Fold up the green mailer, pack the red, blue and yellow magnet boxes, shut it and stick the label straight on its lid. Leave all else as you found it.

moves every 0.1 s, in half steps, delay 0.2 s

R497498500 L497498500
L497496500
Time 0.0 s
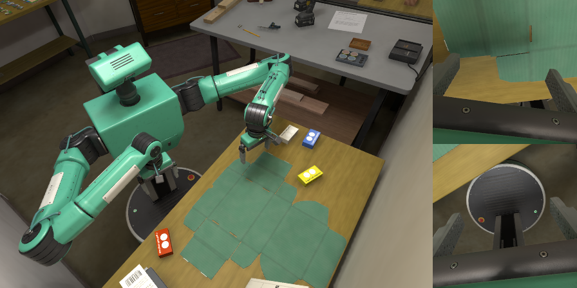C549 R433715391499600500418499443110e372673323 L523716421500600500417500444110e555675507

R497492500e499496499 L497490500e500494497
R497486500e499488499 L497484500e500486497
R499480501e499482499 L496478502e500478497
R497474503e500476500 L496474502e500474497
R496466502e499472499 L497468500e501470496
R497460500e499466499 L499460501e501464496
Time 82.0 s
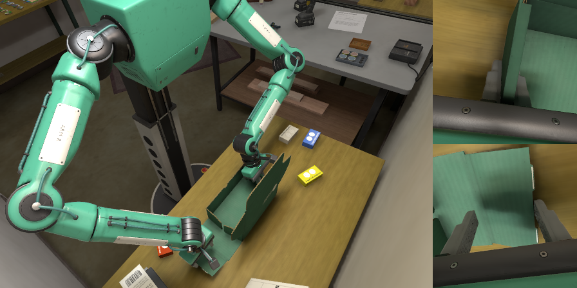C549 R471735335507599509439512422072e395624322 L531741400533591475439501421009e559657487

R508486513510500493500e491490499
R477518471511500491500e473492503
R468538462510500493500e479502505
R479546475506500495500e495518506
R486550485505500496500e505524506
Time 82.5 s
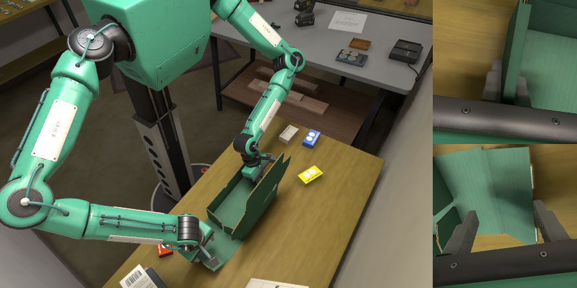C549 R471731335512598516439520423070e392620321 L531741400533591475439500421009e559657487

R493546490
R505528506502500497500
R515506521504500495500
R514486518508500493500
R511472513511500491500
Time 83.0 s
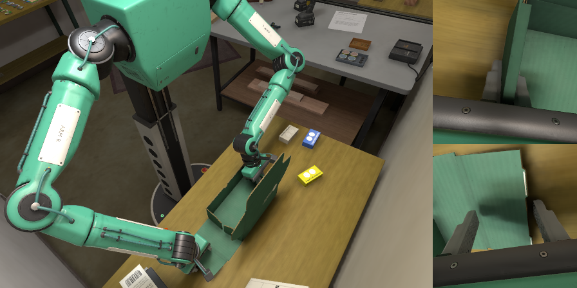C549 R470742333515597520440525424070e393626323 L531741400533591475439501421009e559657487

R514460515510500493500
R518454523504500498490
R524460532491500509500
R525474538477500518477
R522498541463500530500
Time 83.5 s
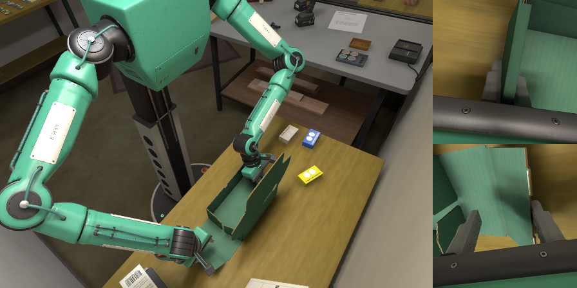C549 R473732338519595525441531425061e390623322 L531741400533591475439501421009e559657487

R522516538452500539483e608530497
R513518519445500542500e620534505
R503514502445500542490e614536514
R502510501455500534500e597534519
R505506506465500524500e579528520
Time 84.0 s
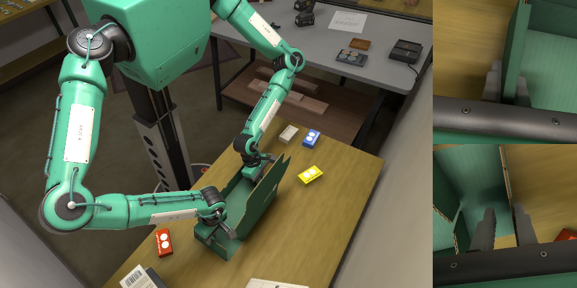C549 R477733345487598485440480423015e410627322 L531741400533591475439501421009e559657486

R506502505481500513500
R503500502494500505486
hold
hold
hold
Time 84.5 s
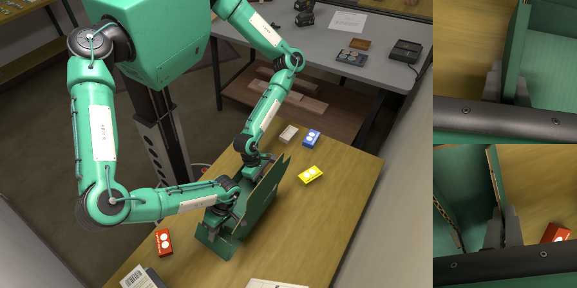C549 R478734346472590465445456429003e427633325 L531741400533591475439501421009e559657486

R503490502498500499500
R505478506497500500500
R507464510
R512454514
R516452522
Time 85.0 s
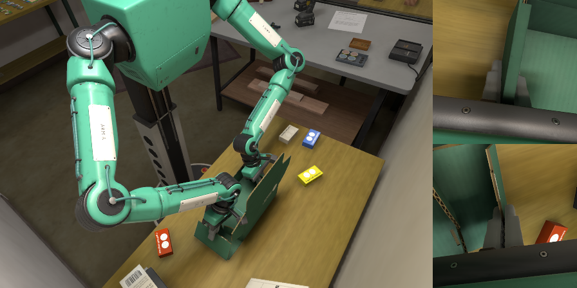C549 R478731346471589464446454430002e428632325 L531741400533591475439501421009e559657487

R522452528
R525458533
R525466533e526488502
R525476530e525492503
R521484525
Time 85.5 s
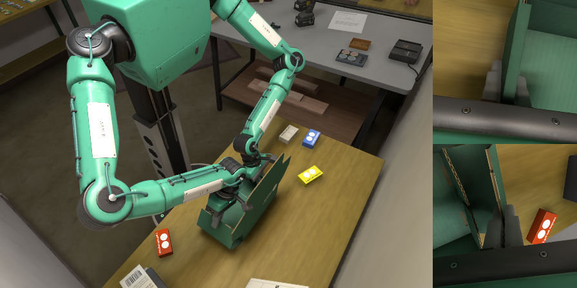C549 R482719352471588463446453430002e430629324 L531741400533591475439501421009e559657486

R514492518
R505498506502500497528
R495496494509500491500
R487492483519500484532
R475486470533500475500
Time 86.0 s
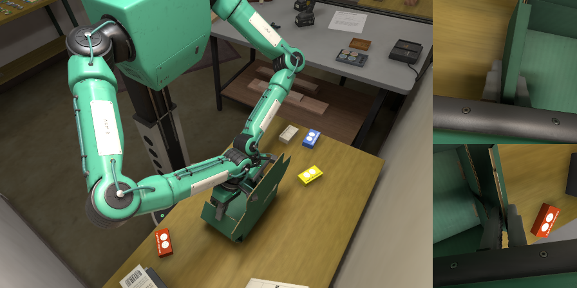C549 R486715356472589465445455429019e435628325 L531741400533591475439500421009e559657486

R465484457545500466500
R456486445554500460500
R450492439555500458488
R458506445543500465500
R467520454530500475476e433478511
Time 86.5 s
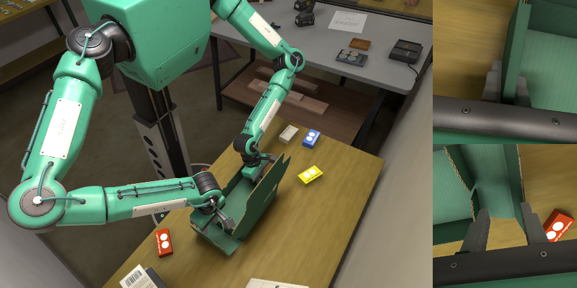C549 R477712345500600502439501421040e402619319 L531741400533591475439501421009e559657486

R472524460525500483500
R474530464526500484485
R483556480535502486500
R494580495539502487500
R511590513535502489500
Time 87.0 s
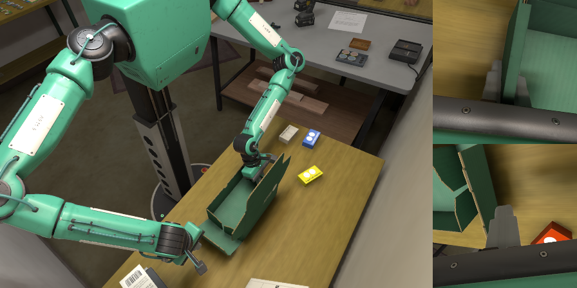C549 R468718333521593532442538428000e381613322 L531741400533591475439500421009e559657486

R521586525526502492500
R532562541515502493500
R538532550
R536504546493500502500e526502494
R529486541485498507500e522478486
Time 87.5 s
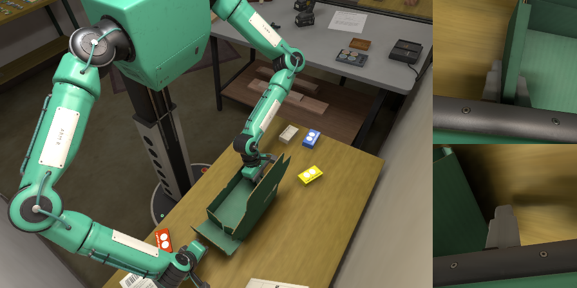C549 R473739339529580553445559441000e390631325 L531741400533591476439501421009e559657487

R527470534481498506500
R527462534481498506500
R522458528494500501500
R518458523512500497514
R509466511523502492500 L503522500497500498500
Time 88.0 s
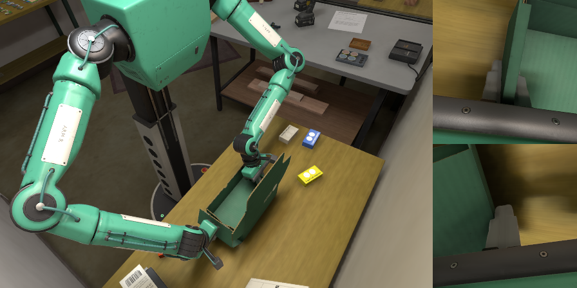C549 R480733349525587542443549433000e395626323 L531741400533591475439501421009e559657486

R504476505527502487529
R504484505525504486500
R510484510519504487522
R517486520
R524490532500498500511e519496494
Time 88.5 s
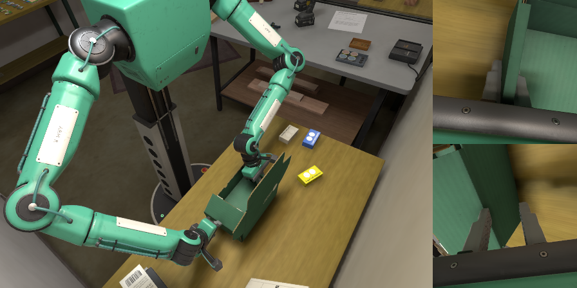C549 R482726352534574558447566447046e391628324 L531741400532591475439500421009e559657487

R529496538489498509500
R529502536479498515505
R523506529475496514500
R517508520471496513488
R513510512466498510500
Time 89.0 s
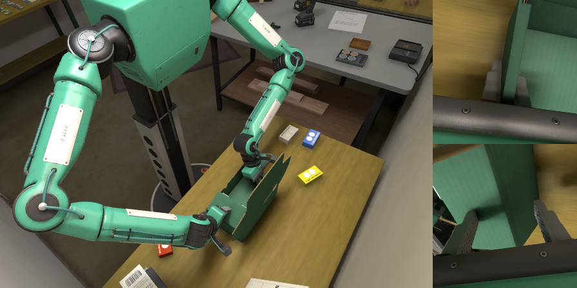C549 R489724360529580552445559441072e397626322 L531741400533591475439500421009e559657487

R512516504462500505485
R509528494454500501500e544496497
R508536489450502501486e545510503
R512538484450504498500
R516540485454506496500
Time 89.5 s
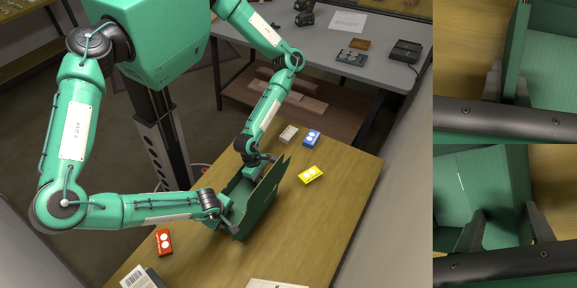C549 R491730362523595519443530423044e409623320 L531741400533591475439500421009e559657487

R511528488468506496500
hold
hold
R501508491486504499497
R502514484471508499496
